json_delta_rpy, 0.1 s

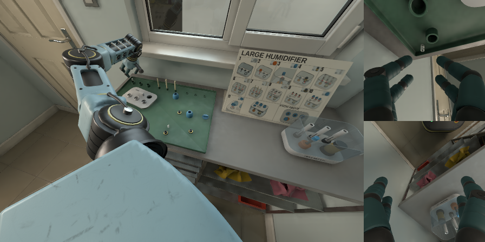R 432 -196 227, 0 0 -100, 0 100 0, 112, tips 19 -66 131, 19 66 131, -19 66 131, -19 -66 131. L 257 842 77, -14 53 -83, -97 -25 0, 37, tips 18 26 131, 19 -27 131, -19 -27 132, -19 27 131. Base. Head 54 52. Camera 97 63 497, 36 50 -79, 81 -59 0

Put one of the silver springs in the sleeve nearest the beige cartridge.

{"left": {"grip": 0.34}}
